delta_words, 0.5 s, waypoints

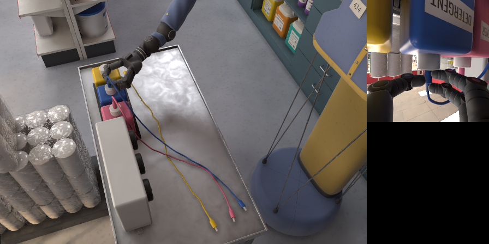R -318 1073 976, -66 17 -73, 74 -2 -68, 7, tips 0 -16 158, 15 16 160, -15 12 159. Camera 1275, 0 81 58, 100 0 0

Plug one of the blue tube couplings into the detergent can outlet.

R down 10 near 2 tipaway 0 close 7t500523483i500479488m500482490
